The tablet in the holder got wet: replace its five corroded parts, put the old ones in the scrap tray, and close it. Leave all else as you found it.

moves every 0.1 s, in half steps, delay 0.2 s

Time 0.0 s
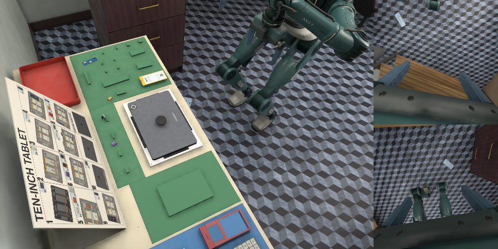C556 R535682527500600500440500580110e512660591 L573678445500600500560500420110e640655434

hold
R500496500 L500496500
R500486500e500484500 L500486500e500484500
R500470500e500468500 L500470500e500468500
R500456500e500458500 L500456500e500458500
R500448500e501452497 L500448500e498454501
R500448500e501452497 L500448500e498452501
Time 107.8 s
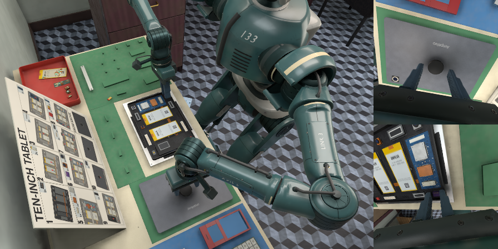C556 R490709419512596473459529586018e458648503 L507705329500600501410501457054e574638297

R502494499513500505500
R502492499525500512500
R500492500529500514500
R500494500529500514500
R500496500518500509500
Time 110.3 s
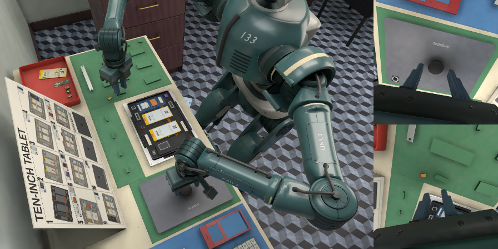C556 R448702417500600498554502584026e455641494 L507705329500600501410500457054e574639297

R463530496503524501500
R479534498500514500500
R490524500
R496508501498502501500
R500500500
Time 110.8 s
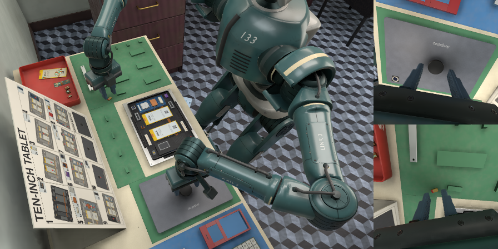C556 R438708417501600500573499569026e455644490 L507705329500600501410501457054e574639297

hold
R500500500500498500500
R499508498500486500500
R499514498501474502500
R502518499501480502500
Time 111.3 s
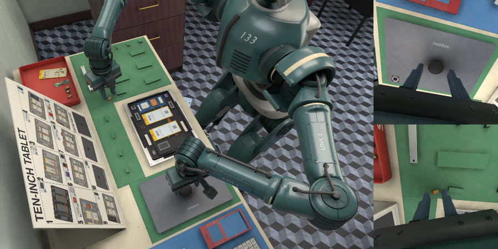C556 R438709417500600500572500570026e455644490 L507705329500600501410501457054e574639297

R500516500500492500500
R500512500
hold
R500502500
R500502500500500500482
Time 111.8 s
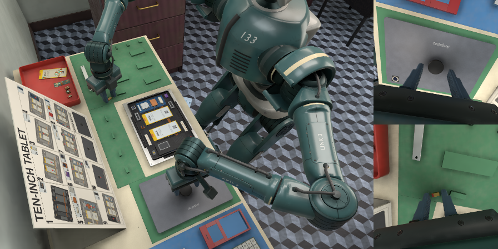C556 R438713417500600500563500578026e455646490 L507705329500600501410501457054e574639297

hold
hold
hold
hold
hold
R501478497500498500500
